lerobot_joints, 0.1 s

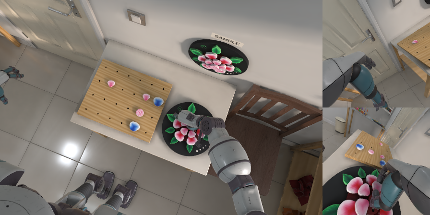R joints 73 67 -93 102 106 -39 -55, 552 -302 59, -1 -1 -100, 29 96 -1, 18, tips 25 31 134, 25 83 136, 9 55 79. L joints 49 114 -72 133 47 -26 53, 380 521 235, 1 0 -100, -100 0 -1, 119, tips 22 14 152, 30 -130 154, 6 -130 154. Torso joints 560. Base. Camera 288 -267 1412, 21 8 -97, 36 -93 0
{"right_j1.pos": 72.6, "right_j2.pos": 67.0, "right_j3.pos": -93.3, "right_j4.pos": 101.6, "right_j5.pos": 105.8, "right_j6.pos": -39.2, "right_j7.pos": -55.0, "right_grip.pos": 15, "right_thumb_x.pos": 24.7, "right_thumb_y.pos": 31.1, "right_thumb_z.pos": 133.8, "right_index_x.pos": 25.5, "right_index_y.pos": 83.0, "right_index_z.pos": 135.9, "right_middle_x.pos": 8.9, "right_middle_y.pos": 55.1, "right_middle_z.pos": 79.0, "left_j1.pos": 48.6, "left_j2.pos": 113.9, "left_j3.pos": -71.9, "left_j4.pos": 133.5, "left_j5.pos": 47.5, "left_j6.pos": -26.1, "left_j7.pos": 53.1, "left_grip.pos": 100, "left_thumb_x.pos": 21.5, "left_thumb_y.pos": 13.6, "left_thumb_z.pos": 151.9, "left_index_x.pos": 29.9, "left_index_y.pos": -129.6, "left_index_z.pos": 153.6, "left_middle_x.pos": 5.8, "left_middle_y.pos": -130.1, "left_middle_z.pos": 154.5, "t1.pos": 560.3, "forward.pos": 0.0, "left.pos": 0.0, "turn_left.pos": 0.0}

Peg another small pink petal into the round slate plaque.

{"right_j1.pos": 72.1, "right_j2.pos": 66.6, "right_j3.pos": -93.2, "right_j4.pos": 101.1, "right_j5.pos": 106.0, "right_j6.pos": -39.1, "right_j7.pos": -55.6, "right_grip.pos": 2, "right_thumb_x.pos": 24.7, "right_thumb_y.pos": 36.6, "right_thumb_z.pos": 131.4, "right_index_x.pos": 26.6, "right_index_y.pos": 76.1, "right_index_z.pos": 132.7, "right_middle_x.pos": 9.0, "right_middle_y.pos": 55.2, "right_middle_z.pos": 79.0, "left_j1.pos": 48.6, "left_j2.pos": 113.9, "left_j3.pos": -71.9, "left_j4.pos": 133.5, "left_j5.pos": 47.5, "left_j6.pos": -26.0, "left_j7.pos": 53.1, "left_grip.pos": 100, "left_thumb_x.pos": 21.5, "left_thumb_y.pos": 13.6, "left_thumb_z.pos": 151.9, "left_index_x.pos": 29.9, "left_index_y.pos": -129.6, "left_index_z.pos": 153.6, "left_middle_x.pos": 5.8, "left_middle_y.pos": -130.1, "left_middle_z.pos": 154.5, "t1.pos": 560.3, "forward.pos": 0.0, "left.pos": 0.0, "turn_left.pos": 0.0}
